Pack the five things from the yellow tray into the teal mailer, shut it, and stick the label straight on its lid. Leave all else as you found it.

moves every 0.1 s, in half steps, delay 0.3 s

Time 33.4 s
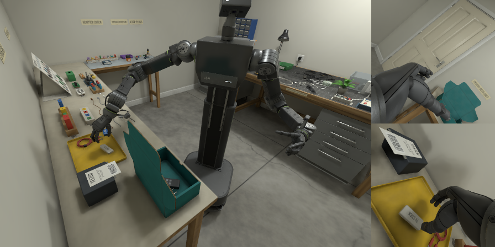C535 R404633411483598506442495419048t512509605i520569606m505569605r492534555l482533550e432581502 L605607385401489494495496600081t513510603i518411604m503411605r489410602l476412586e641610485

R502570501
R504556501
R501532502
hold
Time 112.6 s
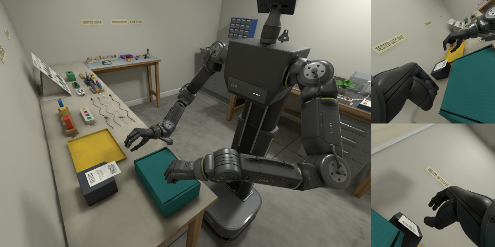C535 R446620381437545437468411468023t513522605i520557605m505557606r492533555l482533550e506608486 L493615340464593509590537478000t518463568i514459605m506463562r491466556l481467550e603592333

R452538498501458498500
R459556484501468498500
R469566472502480499500
R477560460
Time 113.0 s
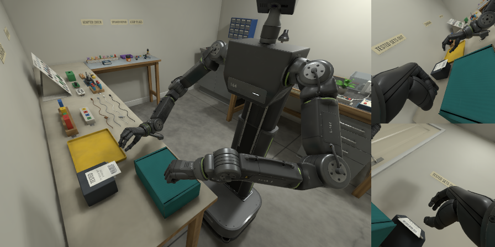C535 R440622382454544423478410462023t513522605i520557605m505557606r492533555l482533550e493598489 L493615340464593508590537478000t518463568i514459605m506463562r491466556l481467550e603592333

R481546453
R483526453
R485512458
R492504472
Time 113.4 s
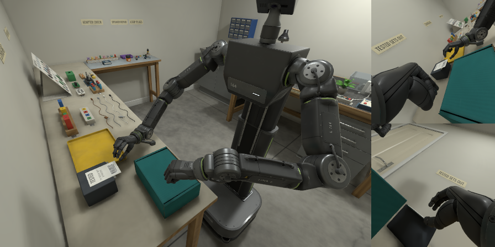C535 R434632377464545418482411459023t513522605i520557605m505557606r492533555l482533550e487593477 L493615340464593508590537478000t518463568i514459605m506463562r491466556l481467550e603592333

hold
hold
hold
hold
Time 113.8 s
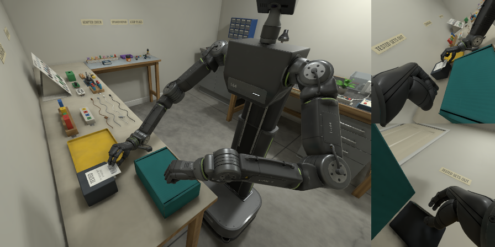C535 R431635371464545418482411459023t513522605i520557605m505557606r492533555l482533550e488594464 L493615340464593509590537478000t518463568i514459605m506463562r491466556l481467550e603592333

hold
Rt500506500i500496501m500494500
hold
Ri500495500m500494499
Rt500505500i500493500m500494500
Rt500505500i500493500m500494500
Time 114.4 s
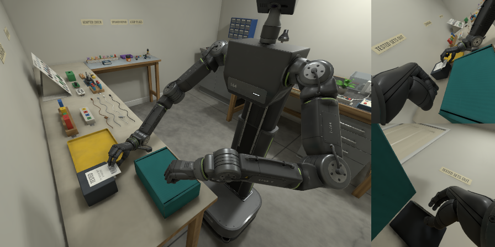C535 R431635370464545418482411458022t513522605i520557605m505556606r492533555l482533550e488594463 L493615340464593509590537478000t518463568i514459605m506463562r491466556l481467550e603592333

Rt500505500i500494500m500495500
Rt499505500i500493500m500494500
Rt499505500i500494500
R500488500t500503499i500498499m500499499
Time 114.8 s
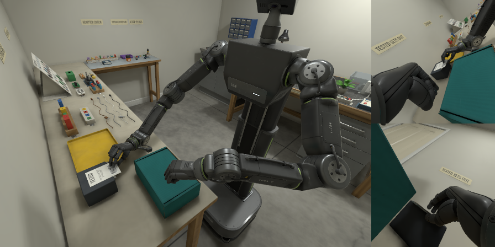C535 R431635370464545418482411458007t513529605i520549606m505548606r492533555l482533550e488594463 L493615340464593509590537478000t518463568i514459605m506463562r491466556l481467550e603592333

R500472500t501506497i499497498m500497497l501500499
R500454500t502511495i499496497m499495496r500500498l501500498
R500442500t502513495i499496498
R501428502t501511496r500500497l501500498
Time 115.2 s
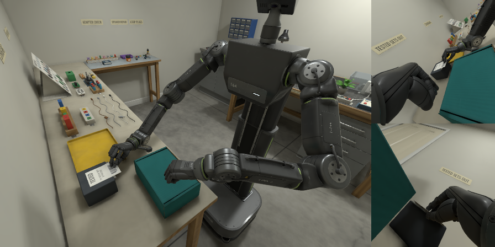C535 R431635370464545418482411459000t512532605i520544606m505544606r492533555l482533550e488594463 L493615340464593509590537478000t518463568i514459605m506463562r491466556l481467550e603592333

R503410503i498495498m500496499l501500498e476474551
R520400504498500499500t500505499r500500498
R543396504494498498500t500504499i499496498m500496498r500500498l500500498
R575414506493498496500r500500498l500500498
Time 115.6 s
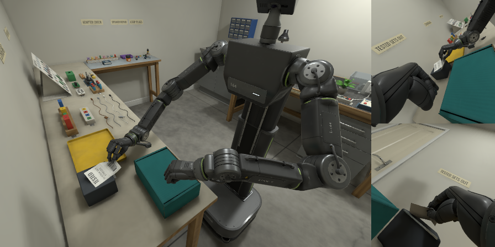C535 R431627370464546419481411458000t513537603i520543605m504542604r492533553l483533548e485592470 L493615340464593509590537478000t518463568i514459605m506463562r491466556l481467550e603592333

R607444505490498493500t501507497i499495498r500500498l500500498
R628474505488500492500t501508497m500495498r500501498l500500498e570570540
R636494505486504492500m500495497e588580528
R639504504486506490500l500501499e601580520
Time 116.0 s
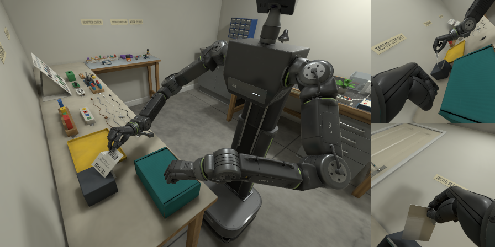C535 R436611370465545418480411460000t513536604i520543605m505542604r492533551l482533546e485591481 L493615340464593509590537478000t518463568i514459605m506463562r491466556l481467550e603592333

R639506504487508488500r500501499l500501499e609576512
R637506501489506486500
R632506498491506487500
R614506495495506488500
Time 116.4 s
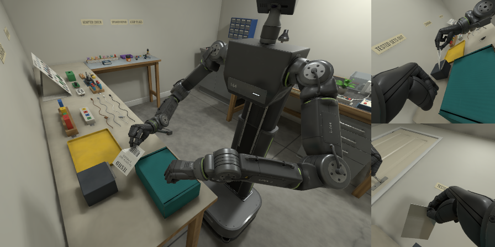C535 R458608371466541416475409466000t513536604i520543605m505542604r492534549l482533544e498603487 L493615340464593509590537478000t518463568i514459605m506463562r491466556l481467550e603592333

R590504493497504491500t500506498r499501499l500501499
R560502495498502493500t500505498i499496498
R532500497m499496498
Rr500501500
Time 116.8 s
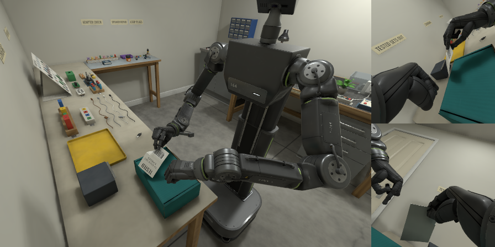C535 R480609370465539415467410472000t513536604i520543605m505542604r492535548l482534543e517614487 L493615340464593509590537478000t518463568i514459605m506463562r491466556l481467550e603592333

hold
hold
R502500501497506497500
R501502498493514494500
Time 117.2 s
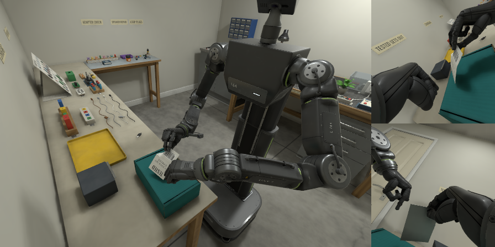C535 R487610369466540415464411473000t513536604i520543605m505542604r491536547l482535543e523616487 L493615340464593509590537478000t518463568i514459605m506463562r491466556l481467550e603592333

R497506495489522488500
R495508494486528485500
R496508493482532482500
R496506493482534482500e532512455
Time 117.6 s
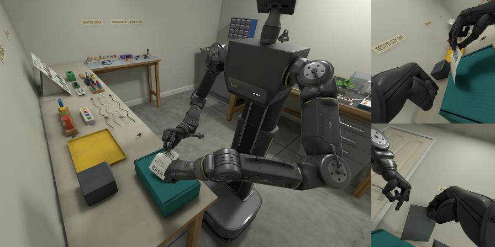C535 R487610369465539415463411474000t513536604i520543605m504542604r491536547l482535543e525617486 L493615340464593509590537478000t518463568i514459605m506463562r491466556l481467550e603592333

R497506495486528485500
R497504497491522489500t500504499i499497499m500495497e504502472
R498502499493512494500
R500500500497506497500 L501498502
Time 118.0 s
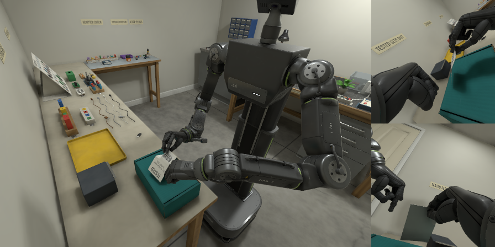C535 R486611368453535419451413491000t513536604i520543605m504542604r491536547l482535543e532619479 L493615340464593509590537478000t518463568i514459605m506463562r491466556l481467550e603592333

hold
hold
hold
hold
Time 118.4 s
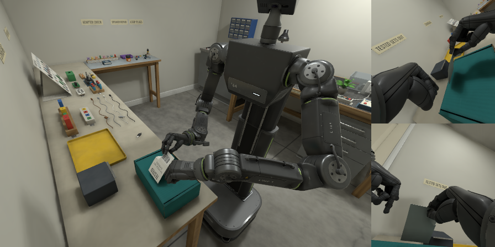C535 R485612367447534422446416500000t513535604i520544605m504542604r491536547l482535543e532619476 L493615340464593509590537478000t518463568i514459605m506463562r491466556l481467550e603592333

hold
R499498504
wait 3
R501510504500498500500
R504522507 L499500504
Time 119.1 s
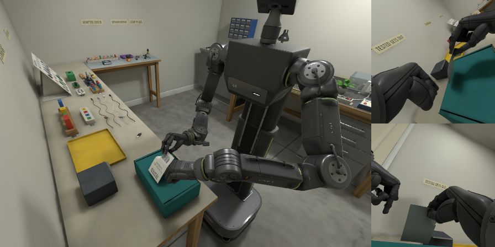C535 R485612367447534422446416500000t513535604i520544605m504542604r491536547l482535543e532619476 L493615340464593509590537478000t518463568i514459605m506463562r491466556l481467550e603592333

R509528513501496502500 L489504516500498500500
R516530517 L479510529
R520530518 L469514541
R521530519500500500500 L463518545
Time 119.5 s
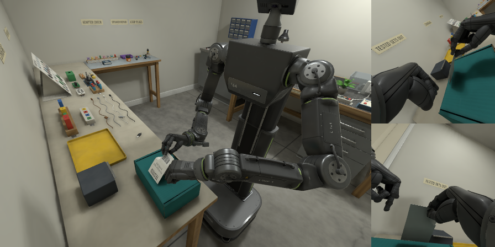C535 R485614368448534422446416500000t513535604i520544605m504542604r491536547l482535543e532619476 L493615340464593509590537478000t518463568i514459605m506463562r491466556l481467550e603592333

R518530516 L463520547
R517532513 L463522547500498500500
R514532510 L465524548
R512530510 L465526548
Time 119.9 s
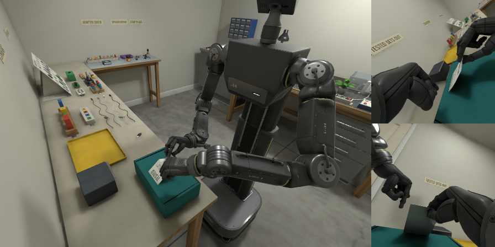C535 R488619370448534422447415499000t513535604i520544605m504542604r491536547l482535543e532619479 L488618346464593508590537479000t518463568i514459605m506463562r491466556l481467550e599594336

R508522509 L468528543
R505512506 L475524536
L484516525
hold
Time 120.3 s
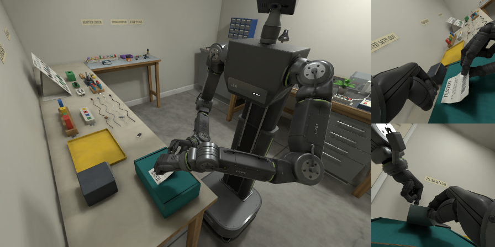C535 R490624372448534422447415499000t513535604i520544605m504542604r491536547l482535543e533619481 L481622354464593508591537480000t518463568i514459605m506463562r491466556l481467550e592597341

hold
hold
hold
hold
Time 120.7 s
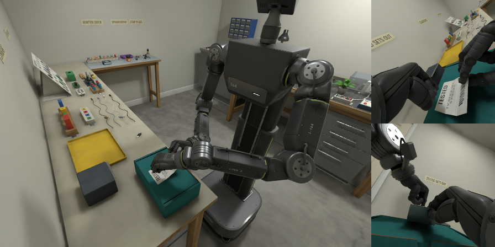C535 R491625372448534422447415499000t513535604i520544605m504542604r491536547l482535543e533619481 L479625358464593508591537480000t518463568i514459605m506463562r491466556l481467550e589599344

L501514502
L501530502
L503538503
L503534503
L501530502
L501524502
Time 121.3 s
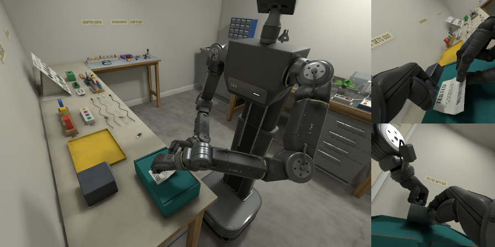C535 R491625372448534422447415499000t513535604i520544605m504542604r491536547l482535543e533619481 L479627358464593508591537480000t518463568i514459605m506463562r491466556l481467550e589600345

hold
L502510501
hold
Li500501500
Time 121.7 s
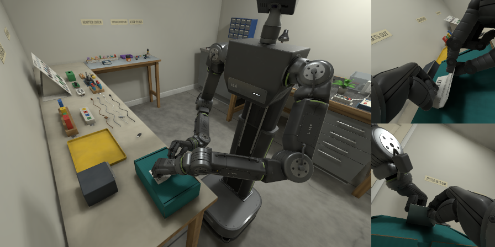C535 R491625372448534422447415499000t513535604i520543605m504542604r491536547l482535543e533619481 L479632358463593508591537480000t518463568i514460605m506463562r491466556l481467550e589601346

hold
hold
Rt500503499i500499500m500498499
Rt499500500i500499500m500500501
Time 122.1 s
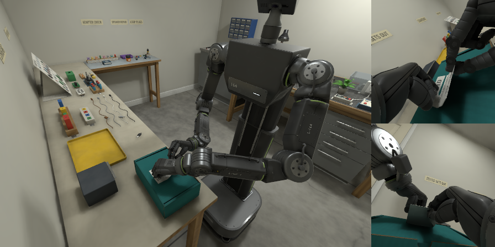C535 R491625372448534422447415499000t513535604i520543605m504542604r491536547l482535543e533619481 L479633358463593509590538480000t518463568i514459605m506463562r491466556l481467550e589601346

Rt500499500i500501500m500501500
Rt500498500i500502500m500502500
Rt500497500i500503500m500503500
Rt500497500i500503500m500503500
